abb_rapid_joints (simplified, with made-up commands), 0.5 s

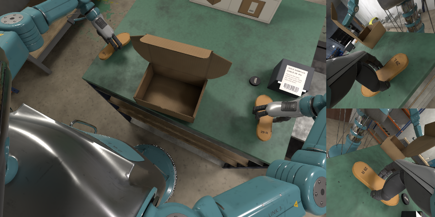R joints 57 46 -43 43 95 -97 -112, 471 -424 37, 0 1 -100, -17 99 1, 45, tips 15 16 124, 21 74 125, 4 79 125. L joints 77 36 -89 36 126 -83 -111, 527 319 37, 0 -1 -100, 22 98 -1, 45, tips 15 -18 124, 22 -75 125, 4 -80 125. Torso joints 360. Base. Camera 156 -206 707, 26 22 -94, 45 -89 -8
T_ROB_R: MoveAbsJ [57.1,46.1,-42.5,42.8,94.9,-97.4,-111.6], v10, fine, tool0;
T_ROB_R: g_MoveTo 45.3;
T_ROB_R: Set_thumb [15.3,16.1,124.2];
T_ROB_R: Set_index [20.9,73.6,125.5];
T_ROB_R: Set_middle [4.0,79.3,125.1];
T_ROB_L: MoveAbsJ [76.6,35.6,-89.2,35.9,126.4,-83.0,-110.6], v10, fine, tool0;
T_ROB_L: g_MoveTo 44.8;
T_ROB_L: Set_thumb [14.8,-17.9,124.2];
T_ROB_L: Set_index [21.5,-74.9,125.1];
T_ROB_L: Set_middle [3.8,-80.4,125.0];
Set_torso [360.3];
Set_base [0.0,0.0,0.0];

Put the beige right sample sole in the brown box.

T_ROB_R: MoveAbsJ [59.3,54.8,-40.8,59.1,101.7,-100.1,-94.8], v200, fine, tool0;
T_ROB_R: g_MoveTo 30.3;
T_ROB_R: Set_thumb [17.3,42.1,118.2];
T_ROB_R: Set_index [20.9,53.6,120.5];
T_ROB_R: Set_middle [4.0,69.3,123.1];
T_ROB_L: MoveAbsJ [85.3,45.5,-89.5,54.1,126.7,-82.8,-95.5], v200, fine, tool0;
T_ROB_L: g_MoveTo 30.2;
T_ROB_L: Set_thumb [17.0,-43.9,118.0];
T_ROB_L: Set_index [20.9,-56.5,121.1];
T_ROB_L: Set_middle [3.8,-72.8,123.9];
Set_base [-0.2,-0.1,0.0];
